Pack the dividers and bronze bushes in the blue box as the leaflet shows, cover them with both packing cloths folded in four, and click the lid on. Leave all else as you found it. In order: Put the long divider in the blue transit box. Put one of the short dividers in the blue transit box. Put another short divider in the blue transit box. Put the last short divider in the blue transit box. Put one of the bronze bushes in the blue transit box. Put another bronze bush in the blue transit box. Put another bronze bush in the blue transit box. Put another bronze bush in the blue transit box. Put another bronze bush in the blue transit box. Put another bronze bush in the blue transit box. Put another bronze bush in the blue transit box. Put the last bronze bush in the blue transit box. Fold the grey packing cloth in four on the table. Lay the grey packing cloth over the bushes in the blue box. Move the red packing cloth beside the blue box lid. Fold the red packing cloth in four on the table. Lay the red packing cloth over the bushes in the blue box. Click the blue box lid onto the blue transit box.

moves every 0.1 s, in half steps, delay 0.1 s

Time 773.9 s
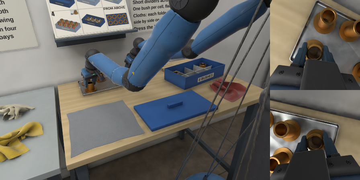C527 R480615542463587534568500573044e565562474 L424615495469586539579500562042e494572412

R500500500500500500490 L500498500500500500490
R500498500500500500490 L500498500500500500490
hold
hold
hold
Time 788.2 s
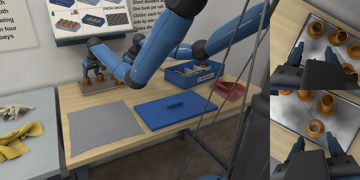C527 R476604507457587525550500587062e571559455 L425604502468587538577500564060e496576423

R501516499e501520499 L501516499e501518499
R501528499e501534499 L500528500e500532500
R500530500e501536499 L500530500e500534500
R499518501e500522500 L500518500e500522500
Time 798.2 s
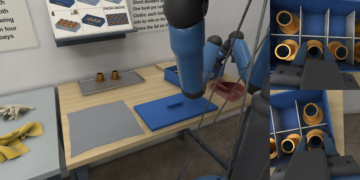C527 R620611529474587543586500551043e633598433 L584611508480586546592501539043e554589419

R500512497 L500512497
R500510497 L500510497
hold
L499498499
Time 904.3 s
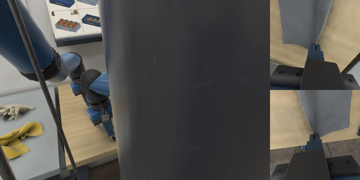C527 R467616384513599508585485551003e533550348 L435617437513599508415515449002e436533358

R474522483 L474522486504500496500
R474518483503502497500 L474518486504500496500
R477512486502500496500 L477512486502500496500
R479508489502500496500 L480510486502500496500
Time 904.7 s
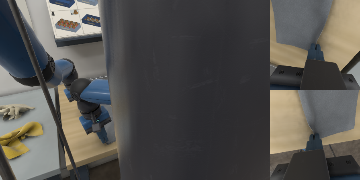C527 R462620380516598509584481550003e528550349 L430620434516598510416519450002e433534355

R485506489 L485508489
R491504492501500499500 L489504494
R495502497
hold
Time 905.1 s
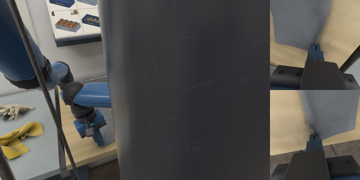C527 R459622379518598511584479550003e523549350 L426622433517598511416520450002e431535353

hold
hold
R500500500500500500516 L500500500501500499516
hold
hold
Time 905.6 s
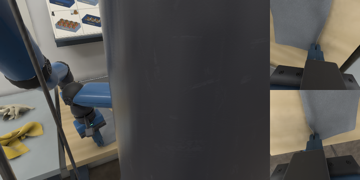C527 R459622379518598510584479550003e523549350 L426622433518598511416521450002e431535353

hold
hold
hold
hold
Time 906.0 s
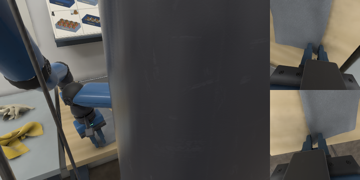C527 R459622379518598510584479550019e523549350 L426622433518598511416521450018e431535353

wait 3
R491490492494500511506 L489490494494500511506
R482480489488500519508 L482480489488500519508
R491464492489500518500 L489464491488500519500
R499450499492500515500 L497448497492500515509
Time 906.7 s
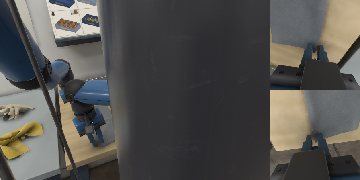C527 R456618377509599505585490551027e527550349 L424619431509599506415511449026e433536353

R504446504492498512500 L502444496492498512500
R511452512494492508504 L501452492492492509500
R520470522497480505500 L499470490496480504500
R526486533499470501500 L497488484499470501504
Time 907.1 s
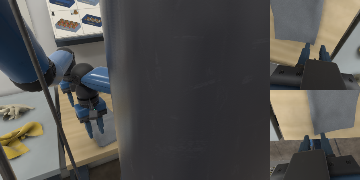C527 R458607379500600500583500556031e532550349 L424608430500600501417501444028e435537351

R530494540500466500500 L497496481500466500500
R532496542500464500503 L496496480500466500500
R532496542501464499500 L496496480500466500500
R532496542501466499500 L497496479500464500503
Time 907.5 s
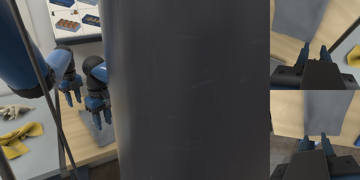C527 R465606388499600499566501576034e534550349 L423606426500600501434500425032e435540346

R532496542500466500500 L498496480500464500500
R532496542500466500503 L497496479499466499500
R533496543501464499500 L496496480499466499500
R532496542501464499500 L498496480500466500500
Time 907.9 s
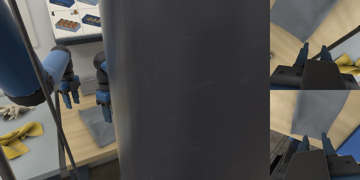C527 R472605397500600499543501590037e535551349 L422605421500600501457501410035e435542342

R523498538500466500500 L503498479500466500500
R513498536500466500500 L508500479500466500503
R501500531501466499500 L517502480499466501500
R491502526501464499503 L524502482500464500500
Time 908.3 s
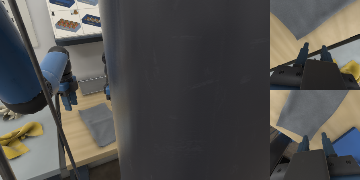C527 R476605406500600499517501598037e534550352 L423605417500600501482501402035e436544337

R486502526500464500500 L528504480500464500500
R483502526500466500500 L529502482500466500500
R482504524501466501500 L529504482499466499500
R480504523501466501500 L531504481499466499500
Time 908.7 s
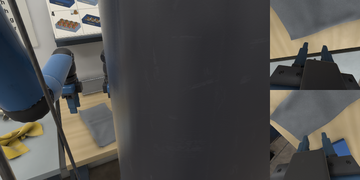C527 R473606412500600499490501599039e529549356 L430606413500600500510501400038e439546333

R482502524500466500500 L531504481500466500500
R482502524500466500500 L531504481500466500500
R482504524500464500500 L531504481500464500500
R483504523500466500500 L529504482500466500500
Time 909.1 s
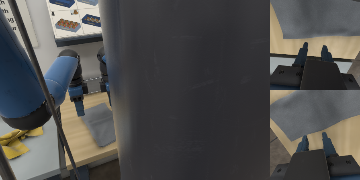C527 R469607417500600499464501593040e524548362 L436607408500600500536500407038e441548328

R486502518500474500500 L522502486500474500500
R491500514501482501500 L516502488500482500500
R495500507501490501500 L510500494499490499500
hold
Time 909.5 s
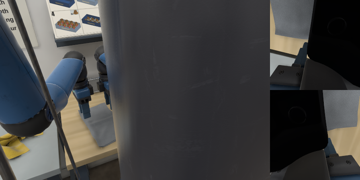C527 R466607421500600500447500585040e522547364 L441608405499600500553500415038e442548326

hold
hold
R500512500 L500512500
R500524500 L500526500
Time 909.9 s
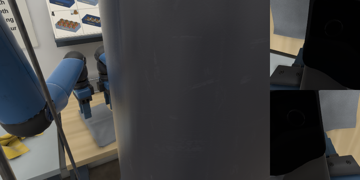C527 R466608421500600500447500585040e522547364 L441609405500600500553500415038e442548326

R501538501501500499500 L500538500
R501548501 L500546503503498500500
R500548500 L500546503
R500540500 L501540501500500500500
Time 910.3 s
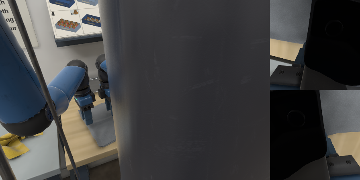C527 R466618421500600500447500585040e521546365 L441618406500600500554500416038e442548326

R500526500 L500528500
R500516500 L501516499
R500512500 L501510499
R501510499 L500508500
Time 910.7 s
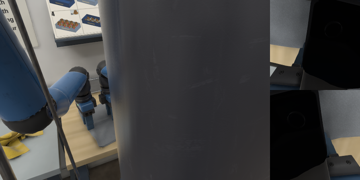C527 R466623421500600500447500585040e520546366 L441623406500600500554500416038e442548328

L500506500
hold
hold
R501504499499500499494 L500502500500500500496
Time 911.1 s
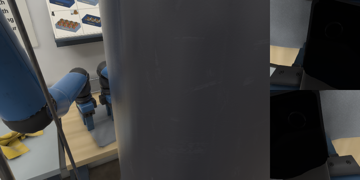C527 R466623421500600501447500585040e520546366 L441623406500600500553500416038e442547328

hold
R501504499500500500500 L499502499500500500496
hold
hold
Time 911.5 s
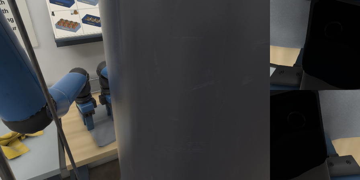C527 R466623421500600501447500585034e520546366 L441623406500600501553500415034e442548328

hold
R500504500500500500495 L500502500500500500494
hold
hold
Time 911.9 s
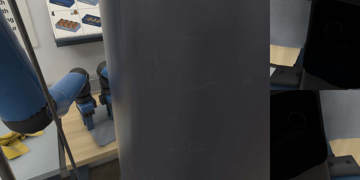C527 R466623421500600501447500585029e520546366 L441623406500600501553501415034e442548328

hold
hold
hold
R500504500500500500495 L500502500500500500495
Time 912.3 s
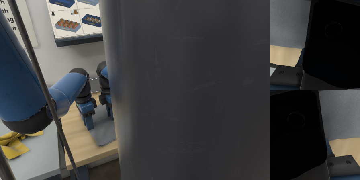C527 R466623421500600501447500585029e520546366 L442623406500600501553501415028e442548328

hold
hold
hold
hold
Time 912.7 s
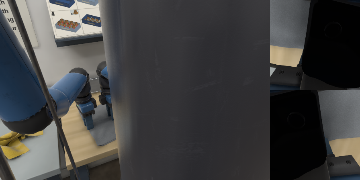C527 R466623421500600501447500585024e520546366 L442623406500600501553501415024e442548327

hold
R501504499500500500495 L499502499499500501495
hold
L500502500500500500500
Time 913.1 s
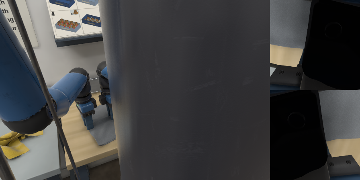C527 R466623421500600501447499585020e520546366 L441623406500600500553500415024e442548328

hold
hold
R501504501499500499494 L500502500500500500495
hold
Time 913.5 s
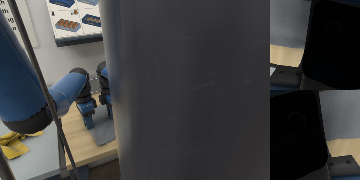C527 R466623421501600501447500585014e520546366 L442623406500600501553501415015e442548328

hold
hold
R501504499500500500496 L499502499500500500495
hold
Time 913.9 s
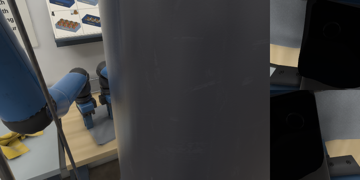C527 R466623421501600501447500585010e520546366 L442623406500600501553501415010e442548327

hold
hold
R501504499500500500497 L500502500499500501497
hold
hold
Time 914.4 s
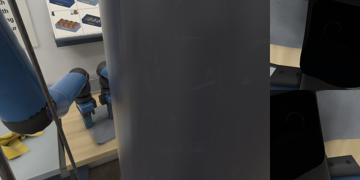C527 R466623421501600501447500585007e520546366 L442623406500600501553501415005e442548327

hold
L499502499500500500495
hold
hold
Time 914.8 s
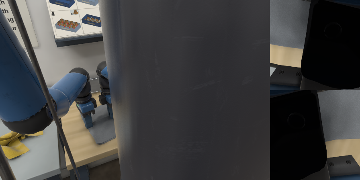C527 R466623421501600501447500585007e520546366 L442623406500600501554501416002e442548327

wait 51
R500500500 L500498500
R500494500 L500492500
R501484501 L500484500
R501478499 L499478499
R501476499 L499476499
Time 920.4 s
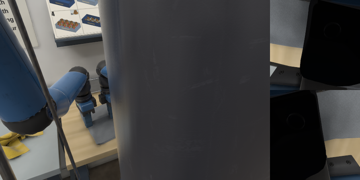C527 R466621422501600501447500585007e521546365 L441621406500600501554501416002e442548327

R501476499 L500476500
R500476500 L501476499
R500478500 L500476500
R500482500 L500482500
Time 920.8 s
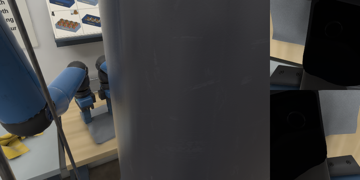C527 R466615421500600501447500585007e521546365 L442615406500600501554501416002e442548326

R500488500 L500488500
R500494500 L500492500
hold
hold
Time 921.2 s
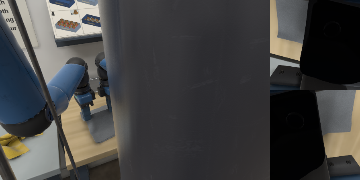C527 R466613421501600501447500585007e522546364 L441613406500600501554501416002e442548326

hold
R500488500 L500490500
R500478500 L500478500
R500466500 L499466499
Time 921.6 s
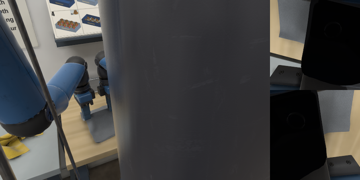C527 R466611421501600501447500585007e522547364 L441611406500600501554501416002e442548326

R500458500 L500458500
R500454500 L501454499
R500454500 L501454499
R500454500 L500454500
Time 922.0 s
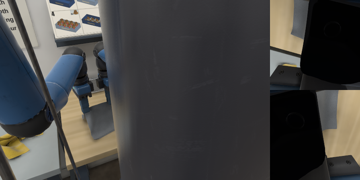C527 R466602421500600501447500585007e522547364 L442602406500600501554501416002e442548325

R499454501 L499454501
R498454504 L498454504
R498454507500500500500 L497454508
R495454512507500505500 L495454512507500505500
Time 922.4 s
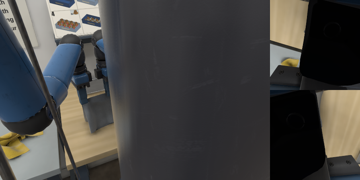C527 R466590422500600501447500585007e521546366 L441590407500600501553501416002e442547328

R491454516515500511500 L493454517515500511500
R492456518518500511500 L492454521518500511500
R492456521519500510500 L490456522518502511500
R490454525519500512500 L490454525519502512500
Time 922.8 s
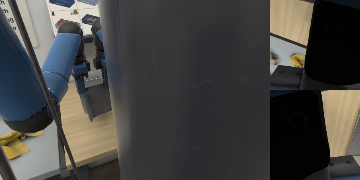C527 R464580426492599514447484584007e522546364 L439580411492599513552515416002e442548328

R489454526519502512500 L490454525519500512500
R490460525516502509500 L490460522518500511500
R492466521514500509500 L492466521515500508500
R493470517512500508500 L493470517512500508500
